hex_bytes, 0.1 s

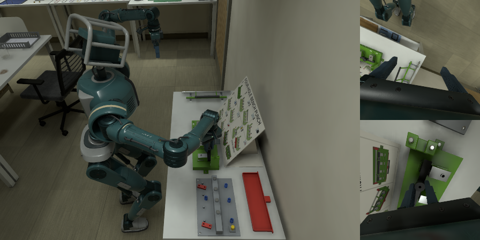R 108 943 823, 0 100 0, -87 0 -49, 24. L -162 651 1318, 0 100 0, -19 0 98, 110. Base. Camera 1007, -3 67 74, 100 4 0

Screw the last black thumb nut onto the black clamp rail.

7FB7FC80280680BA90DBE800800800800800800000800800800
